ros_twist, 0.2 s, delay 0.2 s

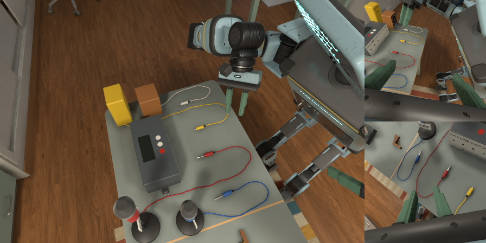R 452 -114 219, 34 39 -86, 53 -83 -16, 30. L 372 183 295, -8 -83 -55, -98 17 -11, 110. Camera 777 170 783, -25 -49 -83, -85 52 -5

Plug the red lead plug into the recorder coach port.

right_twist: {linear: {x: 0.021, y: 0.034, z: -0.104}, angular: {x: -0.24, y: 0.02, z: -0.68}}
right_gripper: {position: 0.030}
left_twist: {linear: {x: 0.000, y: 0.000, z: 0.000}, angular: {x: 0.00, y: 0.00, z: 0.00}}
left_gripper: {position: 0.110}
